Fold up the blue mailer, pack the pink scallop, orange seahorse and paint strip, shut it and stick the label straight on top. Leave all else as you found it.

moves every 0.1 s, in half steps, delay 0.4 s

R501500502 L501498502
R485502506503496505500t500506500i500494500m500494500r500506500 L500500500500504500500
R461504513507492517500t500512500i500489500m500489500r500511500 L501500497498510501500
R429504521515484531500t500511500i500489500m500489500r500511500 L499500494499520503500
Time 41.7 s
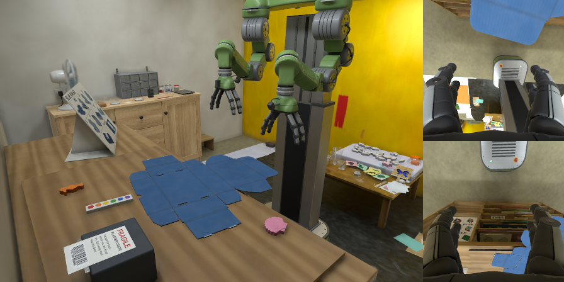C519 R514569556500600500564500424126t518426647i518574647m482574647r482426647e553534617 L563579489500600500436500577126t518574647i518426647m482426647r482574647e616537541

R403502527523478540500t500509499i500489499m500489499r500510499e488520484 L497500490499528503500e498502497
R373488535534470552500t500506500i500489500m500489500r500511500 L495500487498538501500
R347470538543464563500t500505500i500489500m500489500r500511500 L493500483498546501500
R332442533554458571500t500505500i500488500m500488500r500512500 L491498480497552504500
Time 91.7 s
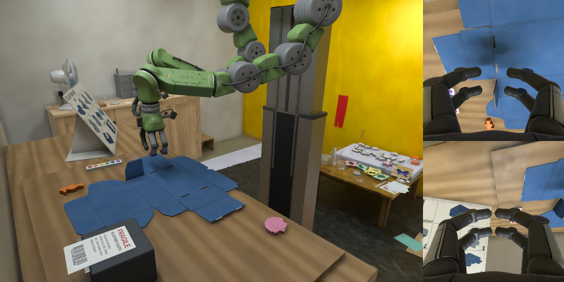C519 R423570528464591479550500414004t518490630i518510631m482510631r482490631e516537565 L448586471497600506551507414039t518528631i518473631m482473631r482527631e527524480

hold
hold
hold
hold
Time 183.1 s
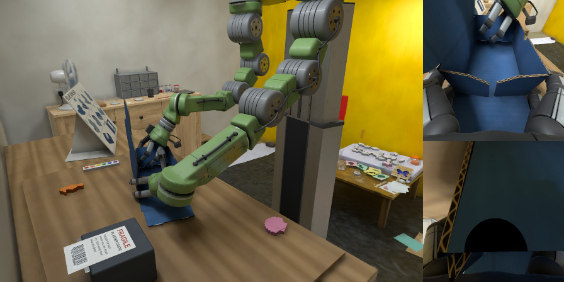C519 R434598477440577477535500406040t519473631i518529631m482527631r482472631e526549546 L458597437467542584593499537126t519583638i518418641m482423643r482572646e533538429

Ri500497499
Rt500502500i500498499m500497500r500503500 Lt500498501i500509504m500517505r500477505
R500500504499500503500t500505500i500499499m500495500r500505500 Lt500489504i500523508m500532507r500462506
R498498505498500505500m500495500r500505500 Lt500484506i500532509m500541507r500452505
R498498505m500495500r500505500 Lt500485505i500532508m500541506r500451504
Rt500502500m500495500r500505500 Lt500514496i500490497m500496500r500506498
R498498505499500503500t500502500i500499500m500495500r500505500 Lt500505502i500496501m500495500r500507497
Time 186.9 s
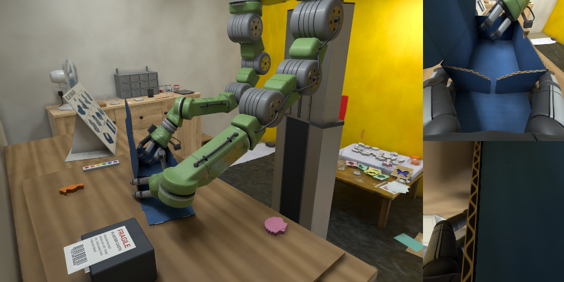C519 R433597479433570475535500406009t519487627i518512626m482510629r482488629e529551549 L458598437466542584593499538126t518580644i518421644m482422644r482578645e533538429

R513482507495500519500t500499500i500501500r500499500
R518472508493500529500
R521466509495500535500
R521468509494500533500r500501499
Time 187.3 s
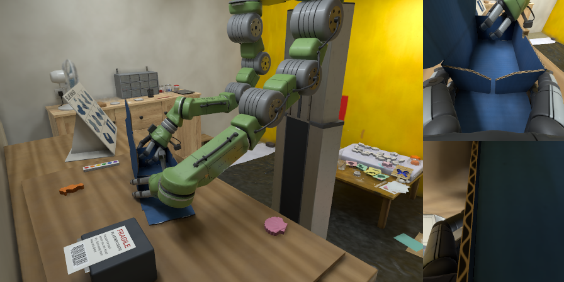C519 R433597479433570475535500406014t519484627i518515626m482513628r482485629e529551550 L458598437466542584593499537126t519578644i518421644m482422644r482578645e533538429

R517474506495498528500i500498499
R509484504496498518500
R504494503t500501499
Ri500497499
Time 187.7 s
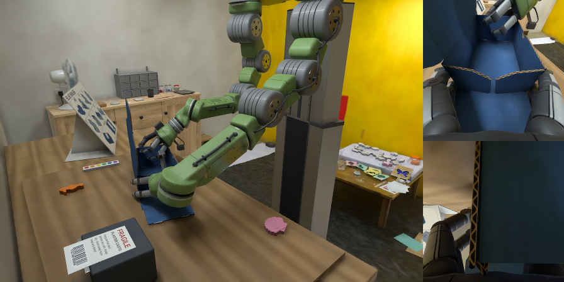C519 R435592480422557473535503406017t519483627i518517626m482514628r482483629e535553555 L458598437467542584593499537126t519578644i518422644m482422644r482578645e533538429

Rt500502499 Li500508503
Ri500497499
Ri500497499
R502498503 Li500507503
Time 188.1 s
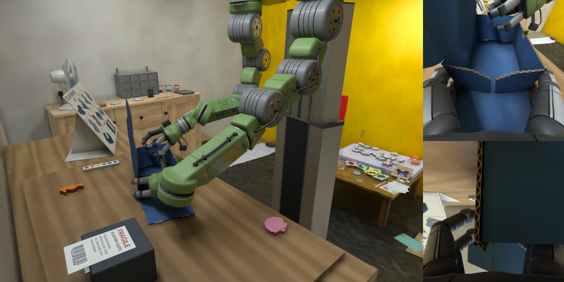C519 R437588481416545471535505407018t519483628i518517626m482514628r482484628e538554559 L458598437467542584593499537126t519578644i518423644m482422644r482578645e533538429

R500498504
Lt499494502
Rt499502499i500496498 Li500507503
Lt499495502
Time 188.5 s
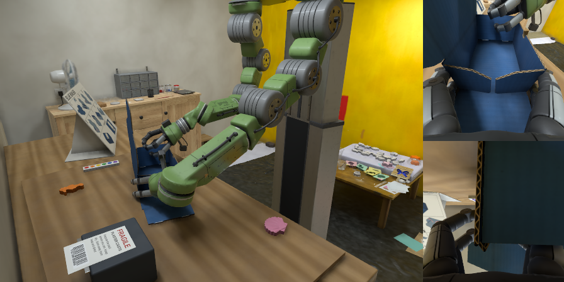C519 R437588481416545471535505407017t519483627i518516626m482514628r482484628e538554559 L458598437467542584593499537126t519578644i518423644m482422644r482578645e533538429

Li500506503
Lt500496502
hold
Rt500501500 Lt500496502
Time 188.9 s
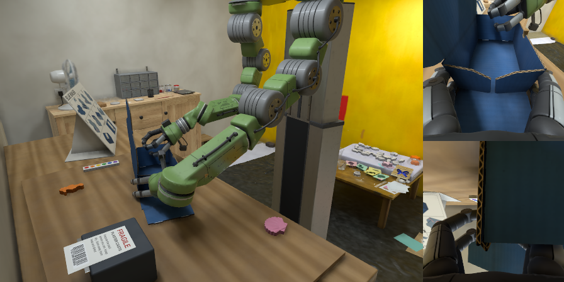C519 R437588481416545471535505407016t519484627i518516626m482514628r482484628e538554560 L458598437467542584593499537126t518577645i518423644m482422644r482578645e533538429

R502500503t500498503i500504504m500498502r500502502
R503500505
R504500507500502500500i500504504m500497502r500503502
Ri500502502m500496501r500504501 Lt500496502
Rm500495500r500504500
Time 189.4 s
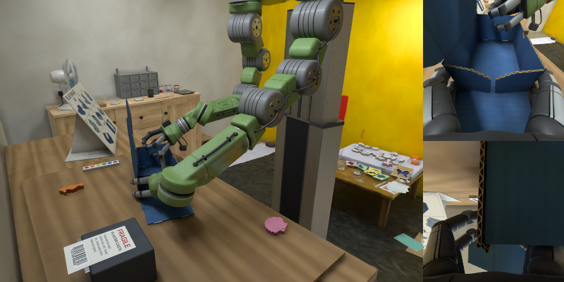C519 R437588481416545471535505406015t518484627i518515626m482514628r482484628e538554560 L458598437467542584593499537126t518578644i518422644m482422644r482578645e533538429

Rm500495500r500505500
Rm500495500r500505500
R502500503m500496500r500505500
R503500505r500505500
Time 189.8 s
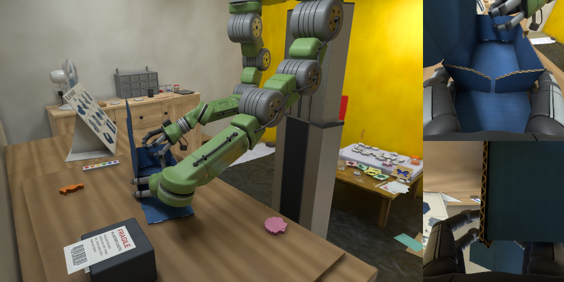C519 R437588482415545472534505406021t518482630i518520630m482511631r482487630e539554560 L458598437467542584593499537126t518578645i518422644m482422644r482578645e533538429

R502500508t501506498i500491496m500492495r500507495
Rt501512494i500481490m500483487r500516488
R503498505t500517490i500473482m500476479r500523480 Li500507503
R502498503t500511494i500483490m500481485r500518486
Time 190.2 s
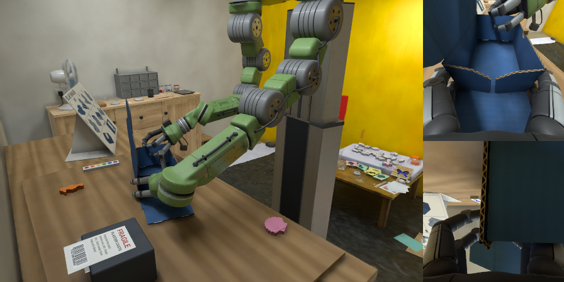C519 R438588482415545472534505406022t518482630i518521631m482506631r482492631e539554560 L458598437467542584593499537126t518578645i518422644m482422644r482578645e533538429

R502498503t500507497i500490496m500484490r500515491 Lt501497501i500505502
R502500503t500507498i500492497m500485491r500514492
R504504503502500499500t500506498m500486492r500514493
R504510503504500495500t500504498i500493497m500488493r500512494 Lt500498501i500504501
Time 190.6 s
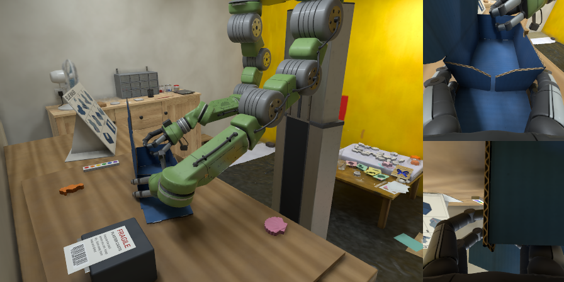C519 R438588483415545472534505406008t519488628i518513628m482504629r482494629e539554561 L458598437467542584593499537126t518577645i518423645m482422644r482578645e533538429

R504518503508500493500t500505497i500492496m500486492r500513493
R504524503509500492500t500507495i500489494m500484489r500515490
R505528504508502493500t500509494i500487493m500482487r500518488 Lt500498501i500503501
R505530504t500510493i500485491m500480485r500520486
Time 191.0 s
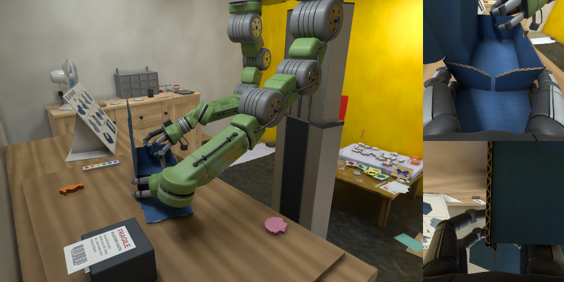C519 R438589483416545472534505406007t519490629i518513629m482504630r482494630e539554561 L458598437467542584593500537126t519577645i518424645m482422644r482578645e533538429

R505530504504500495500t500512492i500483488m500478483r500522484 Lt500499500i500503501
Rt500513491i500481486m500476481r500524482
Ri500482487 Li500502501
hold
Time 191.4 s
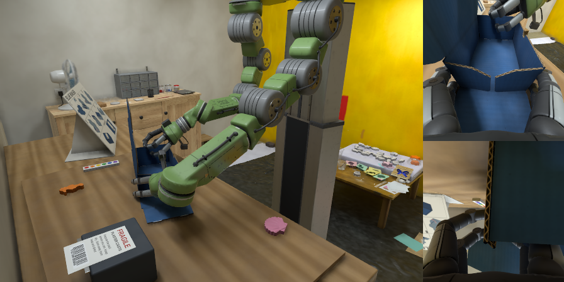C519 R438589483417549474534508406007t519489628i518512629m482504630r482494629e538553559 L459598437467542584593500537126t519577645i518423645m482422644r482578645e533538429

Lt500500501
R504530507506502494500t499510494i500486491m500480486r500520487 Lt500500501i500502501
R504530507515502494500t499508496i500490494m500483490r500516491 Lt499500500
R505532509517502493500t500506497i500493495m500486492r500513493 Lt500499500i500502501
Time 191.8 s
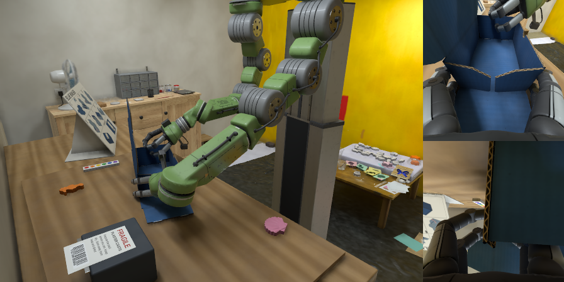C519 R438589483417550474534508407006t519489628i518511628m482504629r482494629e538553559 L459598437467542584593499537126t519577645i518423645m482422644r482578645e532538429

Rt500504498i500496497m500488494r500511495
R505530509506500494500i500497497m500489495r500510495 Li500502501
R505530509507500496500t500503498m500490495r500509496
R505528509509502495500t500503499i500499498m500491496r500508497
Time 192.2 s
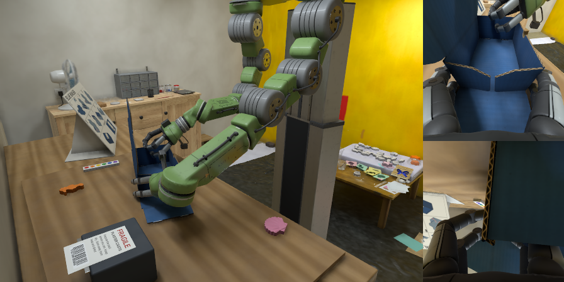C519 R438589483417551477534513407005t518489629i518510629m482504629r482494629e537553558 L459598437467542584593499537126t518578645i518423644m482422644r482578645e533538429

R505528509507502492500t500502499i500499499m500492496
R505528509505502488500r500507497 Lt500498501
R506530510505504484500t500504499m500491497r500509498
R506530510505504484500r500508498
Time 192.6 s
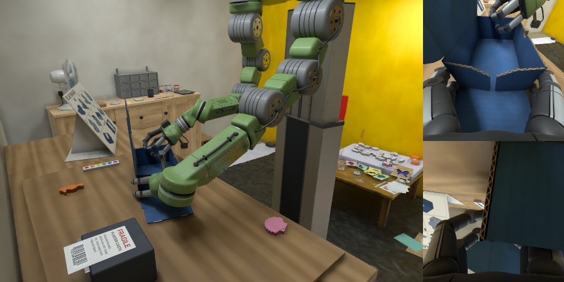C519 R438590483418553479534516407006t518488629i518511628m482504629r482494629e536553557 L459598437467542584593500537126t518579644i518422644m482422644r482578645e533538429

R506530510506502485500t500504499 Lt500497501
R505530509503502489500m500491497
hold
R505526509 Li500503502
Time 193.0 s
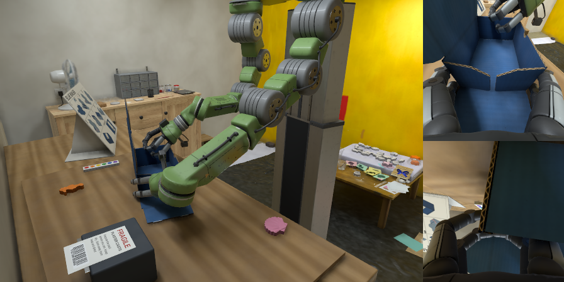C519 R438590483421559481534516407007t518488630i518511628m482504629r482494629e535552556 L459598437467542584593500537126t518579644i518422644m482422644r482578645e533538429

R505516509498500497500
R505508509495500498500
R504498507493500499500
R504494507495500498500i500498500m500490496r500508497
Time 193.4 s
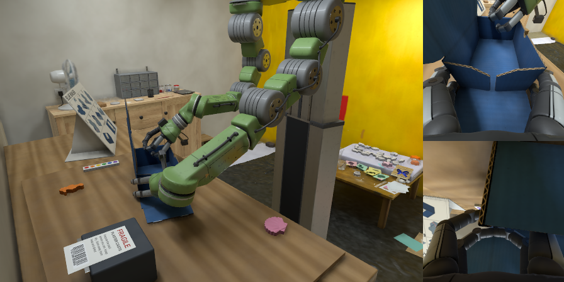C519 R438590483423562482534515407007t518488631i518511628m482504630r482494629e534551555 L459598437467542584593500537126t518578644i518422644m482422644r482578645e533538429

hold
Ri500497499r500509496
Rt500504498m500489495 Li500503501
R501498502
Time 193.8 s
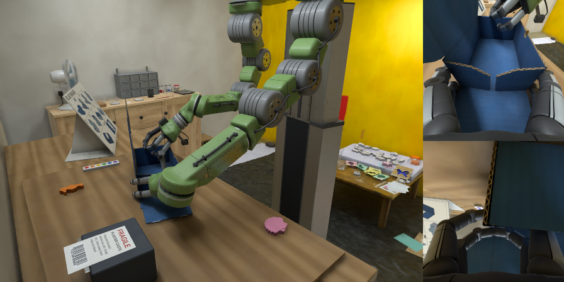C519 R439590484424561480534512407007t518488631i518511628m482505631r482494630e536551556 L458598437467542584593500537126t518578644i518422645m482422644r482578645e533538429

R498498501497500502500t500502499i500498499m500494497r500505498
R495496498490500503500t500500499i500499500m500499500r500501500 Li500503501
R495496498489500504500t500499500i500501500m500501500r500499500
Rt500498499i500502500m500501499r500498499 Lt501499501
R501492502497500495500t500498500i500503500m500502499r500498499
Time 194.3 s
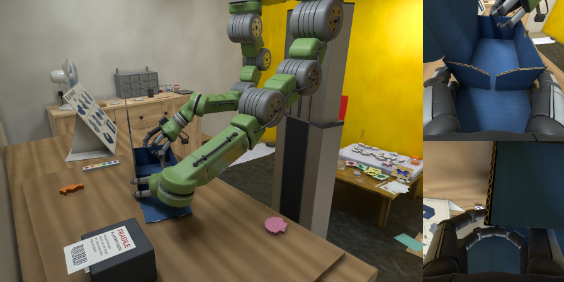C519 R439589484424561479534511407006t518488631i518511629m482505632r482494631e536551557 L458598437467542584593499537126t518578644i518422645m482422644r482578645e533538429

R504478503499502478500t500497499i500504500m500503499r500498499e487490485
R505464502502502460500t500493500i500509501m500511499r500490500e470478467 Lt500498501
R504456500512502447500t500489501i500514501m500517499r500485500
R503458501516500447500i500512501m500515499r500486500
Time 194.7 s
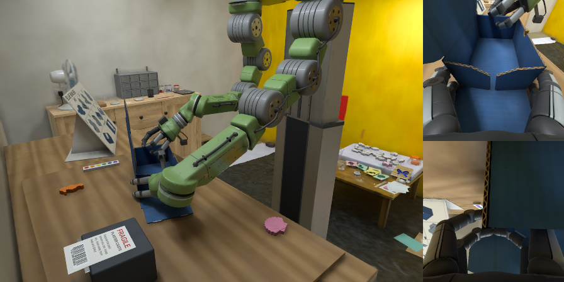C519 R438589483423559475534506406010t518486631i518512629m482507632r482492631e537552557 L458598437466542584593499537126t519578644i518422644m482422644r482578645e533538429

R503468501515498457500i500506501
R504480503509498472500t500499500i500500501 Lt499498501
Rt500500499
Lt499497501
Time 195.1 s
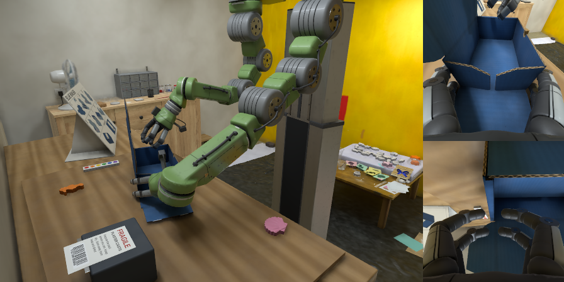C519 R439582483442579479534500406029t518477631i518523630m482518631r482482631e531547552 L458598437467542584593500537126t519578645i518422644m482422644r482578645e533538429

hold
R501498502 Li500504501
R502498499502496499500t500506500i500495500m500495500r500506500 L500498504t500502498i500499498m500496497r500504497
R503500498505486497500t500512500i500489500m500489500r500511500 L499498507500502500500t500509493i500492493m500490493r500510493
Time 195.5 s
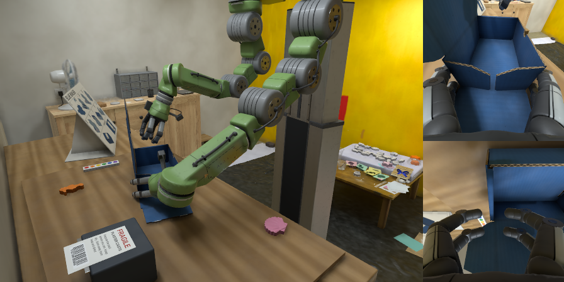C519 R440579484456588483534499406034t518475631i518525631m482525631r482476631e523541545 L458598437467542584593499537126t518578645i518422644m482422644r482578645e533538429

R507502496508472493500t500512500i500488500m500488500r500512500 L498498508500504500500t500514490i500485489m500487491r500513491
R512504493510454490500t500509500i500489500m500489500r500506500 Lt500513492
R516504491513442486500i500495500m500495500r500506500 Li500492496
R516504488514438485500t500495499i500498499m500498499r500503499 L501498502498504501500t500502499
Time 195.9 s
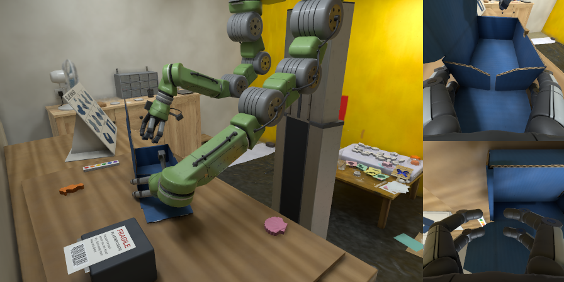C519 R440579483457589483536500407029t518478631i518523631m482523631r482478631e523541545 L458598437467542584593499537126t518578644i518422643m482420643r482580643e533538429

R516504488516438484500t500498498i500494497m500494497r500508497 L507494487m500499499r500501499
R515506487516436484500t500502500i500499500m500499500r500501500e475486484 L517490456495504498500e493490472
R514506488513444486500t500502500i500498499m500498499r500502499e463484475 L525480431485502494500e506488474
R511502491509458488500t500501501i500502501m500502501r500498501e469490478 L531464421467502486500e520488491
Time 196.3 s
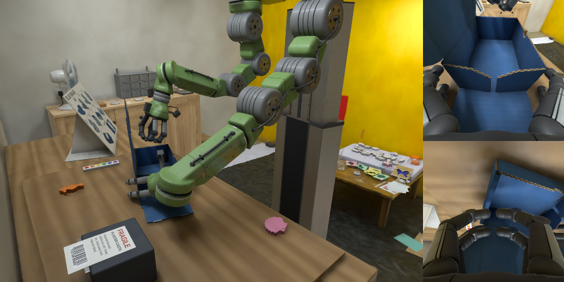C519 R442580481470593478565503424007t518489631i518511631m482512631r482488631e520540543 L458598438468542585594499535126t518592635i518409635m482409636r482591636e531537429

R507498496505474493500t500502501m500501501 L530456428457500485500
R505500502503488496500t500502500 L523462448461500488500
L517474472474500490500
L506486490
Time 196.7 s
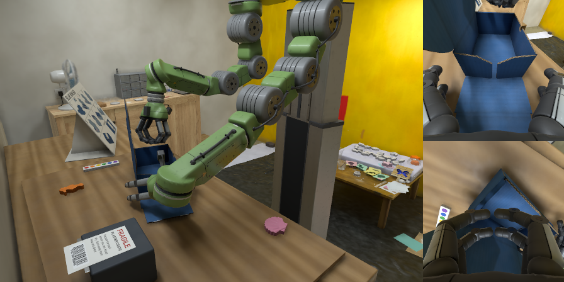C519 R445582478489597479590501457005t518488630i518509630m482509630r482491630e513537539 L461596428471549582594500533126t518592635i518408635m482408635r482592635e531535425

hold
hold
hold
Li500501500
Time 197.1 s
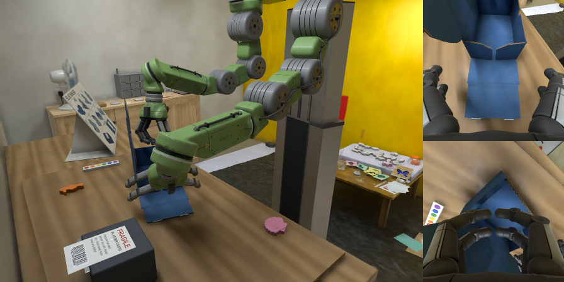C519 R447582478493598480594499465004t518490630i518510630m482510631r482490630e511536537 L465589417476569568594500533126t518592635i518408635m482408635r482592635e536533427

Lt500496503i500505503m500504503r500496503
Lt500489508i500511508m500511508r500489508
Lt500485510i500515510m500515510r500485510
Lt500486509i500514509m500514509r500486509
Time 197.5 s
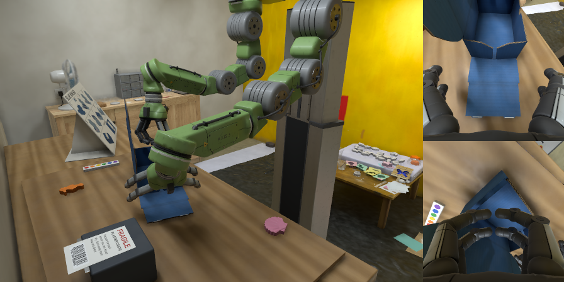C519 R446582478493598480594499465004t518490630i518510630m482510631r482490630e511536537 L465590417476569568594499533126t518592635i518408635m482408635r482592635e535533427

hold
hold
hold
hold
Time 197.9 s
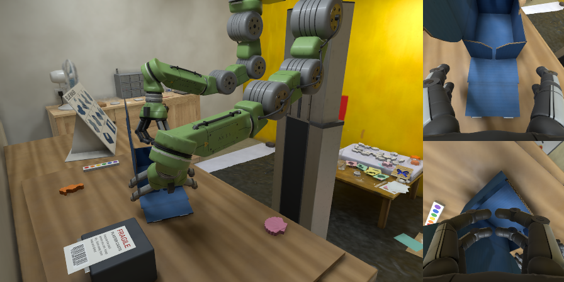C519 R446582478493598480594499465004t518490630i518510630m482510631r482490630e511536537 L465590417476569568594499533126t518580643i518419643m482419643r482581643e535533427

R502500499503488501500 L502496499490506503500t500496499i500505500m500506500r500494500
R500502496507474501500 L502496495481514506500t500490499i500511500m500511500r500489500
R499502489514456501500 L500492488466526512500t500489500i500512500m500512500r500488500
R497504486519442501500 L499492482457534517500t500490500i500511500m500511500r500489500
R496504484521434500500 L500490479451538519500t500493500i500511500m500512500r500488500
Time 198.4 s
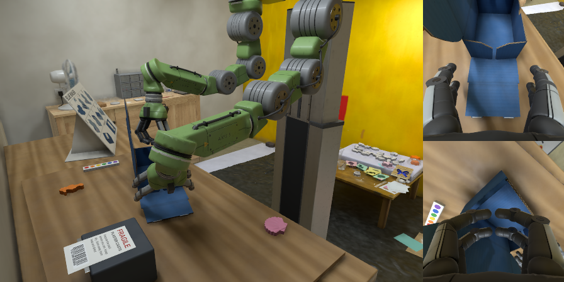C519 R446582478493598480594499465004t518490630i518510630m482510631r482490630e511536537 L465590417476569568594499533126t518573647i518426647m482426646r482575646e535533427

R498504485521434500500 L500490479449540520500t500494500i500511500m500512500r500488500
R500502488516446500500 L501490481447540521500t500495500i500511500m500512500r500489500
R501502493510462501500 L502492483447540521500t500494500i500511499m500512498r500488498
R501500497504480500500 L504492482449540520500t500493500i500511494m500512493r500488493
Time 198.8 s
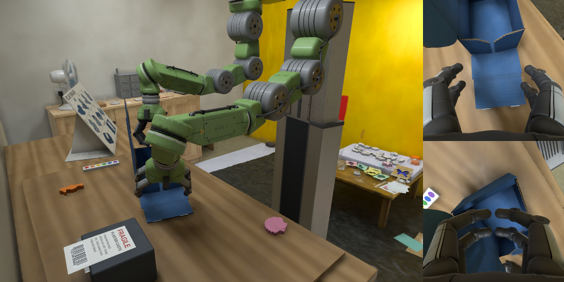C519 R446583476497599488600502492004t518490630i518510630m482510631r482490630e506534532 L465589414480580556598513517107t518562647i518439647m482439647r482561647e536534430

L504494482451542519500t500492500i500512490m500512488r500488489
L507502484459548514500t500491498i500513485m500512486r500488486
L508510486469556506500t500491495i500511489m500511490r500489490
L512520489482562496500t500491491i500503493m500503495r500497494
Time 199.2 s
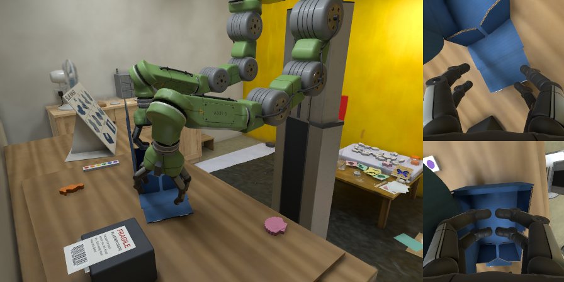C519 R445584473500600499595500530004t518490630i518510630m482510631r482490630e502532526 L464588409479593529594527481086t518554647i518452647m482453646r482547646e539540437

L516526491491564489500t500490488i500503498m500503498r500497498
L518528495496566484500t500488489i500503500m500502500
L518526495496562484500t500491494i500501500m500501500r500499500
L514518497498550488500t500497503i500508498m500508498r500492498
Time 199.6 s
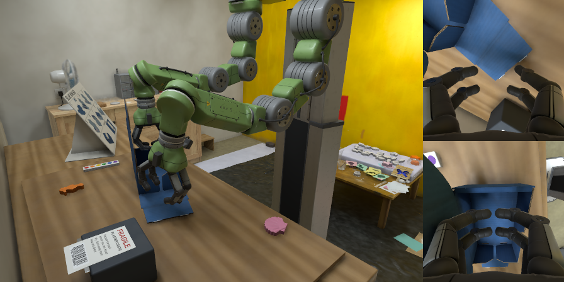C519 R445584473501600500594499533004t518490630i518510630m482510631r482490630e502532525 L466588404476597510578525443059t518543645i518469633m482469632r482531632e542546442

L511512499498534492500t500506504i500501500m500501500r500499500
R502498503 L505504502498518497500t500501497
Lt500498495m500497501
Lt500495496
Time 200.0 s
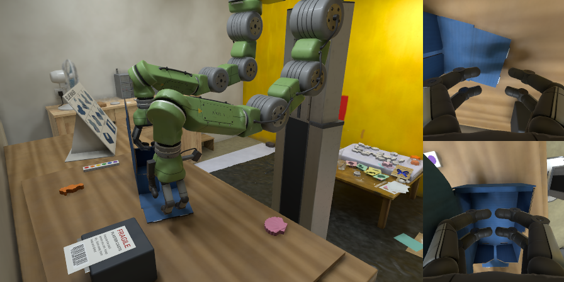C519 R445584473501600500594499533004t518490630i518510630m482510631r482490630e502532525 L469594402490599513547516413042t518529632i518472631m482472631r482529630e538545439

hold
hold
hold
L504498503
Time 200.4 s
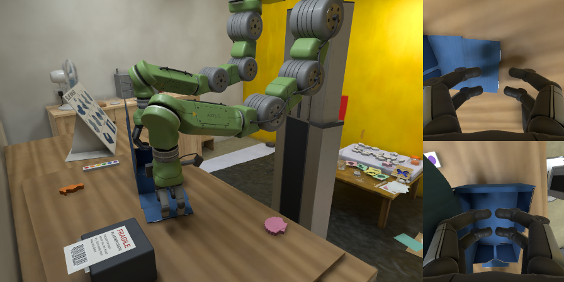C519 R445584473501600500594500533004t518490630i518510630m482510631r482490630e502532525 L470596402496599513533514407041t518531632i518473631m482474630r482527630e536544438

hold
hold
L501496502
hold
hold
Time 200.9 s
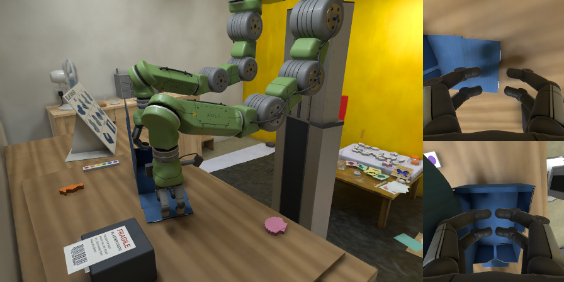C519 R445584473501600500594499533004t518490630i518510630m482510631r482490630e502532525 L470596402496599513533514407039t518528631i518473631m482473631r482527630e536544438

R501516502
R502536503 L503498501
R504564503
R504584503
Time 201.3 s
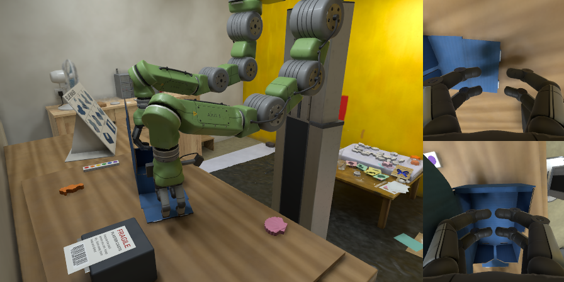C519 R445584473501600500594499533004t518490630i518510630m482510631r482490630e502532525 L470596402496599513533514407039t518528631i518473631m482473631r482527630e536544438

R503580501
R501562502
R501544502499502503500
R502534503
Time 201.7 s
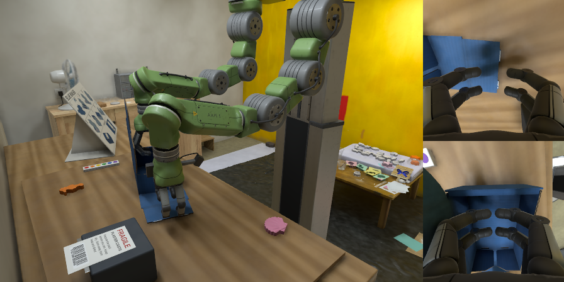C519 R445591473501600500594499533004t518490630i518510630m482510631r482490630e502535525 L470596402496599513533514407039t518528631i518473631m482473631r482527630e536544438

R502528503
R505534504i500500501
R505534504t501499502
R505534504t500500501i500499501m500499501r500501501
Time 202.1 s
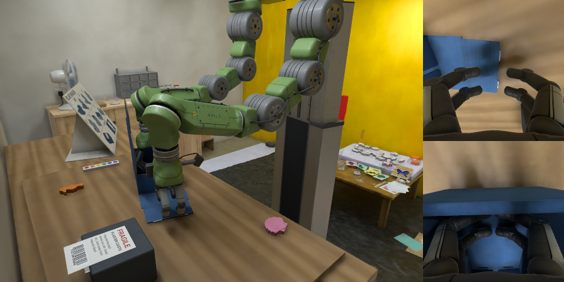C519 R445605473501600500594499533004t518490630i518510630m482510631r482490630e502540525 L470596402496599513533514407039t518528631i518473631m482473631r482527630e536544438

Rt500502500i500496499m500496499r500504499
Rt500502500r500504499
hold
hold
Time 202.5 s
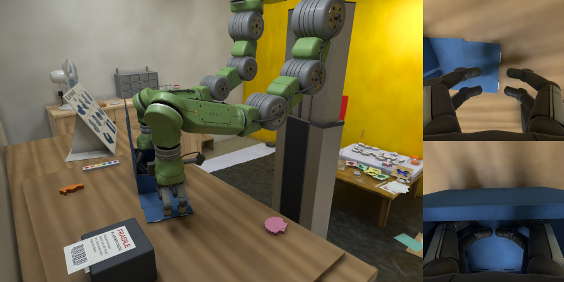C519 R445605473499600499595502532004t518490629i518510628m482510629r482491629e502540525 L471595402495599513533514407039t518528631i518473631m482473631r482527630e536544438

hold
hold
L497500499
hold
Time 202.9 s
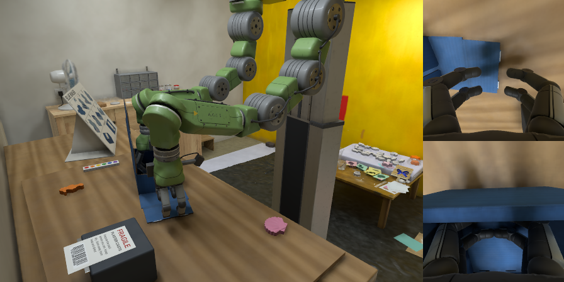C519 R444606473499600499595502532000t518493626i518507626m482507626r482494627e502541525 L471596402496599513533514407039t518528631i518473631m482473631r482527630e536544438

hold
hold
L498512501
L497526504
L497540506
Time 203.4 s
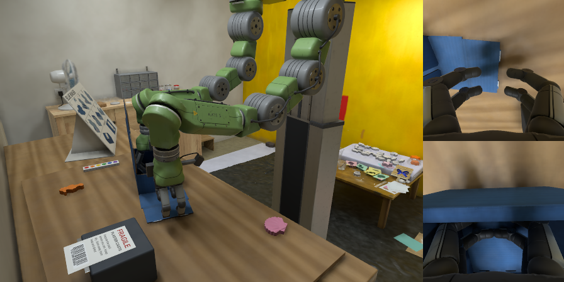C519 R444606473498600499595502532000t518493627i518507626m482507626r482494627e502541525 L471596402496599513533514407039t518528631i518473631m482473631r482527630e536544438

L497542506
L496532514
L493514520
L491504521
L492500518
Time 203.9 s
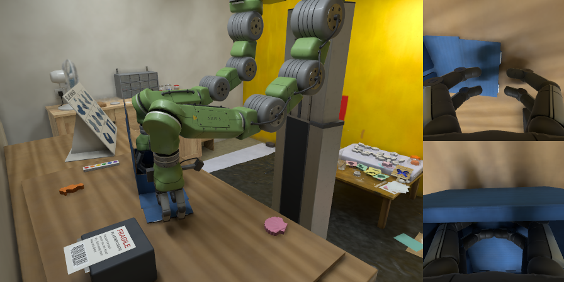C519 R444606473498600499595502532000t518493627i518507626m482507626r482494627e502541525 L470600403496599513533514407039t518528631i518473631m482473631r482527630e536545438

L495492512505502502500
L497486511512502505500
L496478509520500507500t501500500i500502499m500502499r500497499
L495476512528500509500t500498499i500506498m500506498r500492498
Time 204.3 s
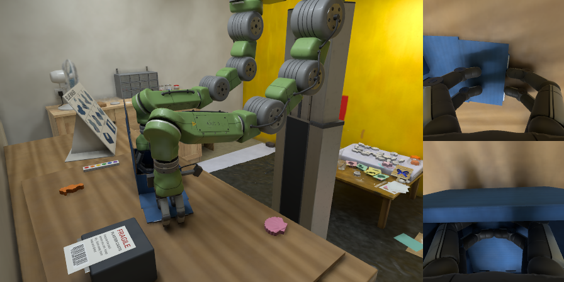C519 R444606473498600499595502532000t518493627i518507626m482507626r482494627e502541525 L469605406496599513533514407039t518528631i518473631m482473631r482528630e536547440

L494470510536500512500
L496468509543500515500
L495464512543500515500
L494460517539500512500t500496500i500502500m500501500e498482469
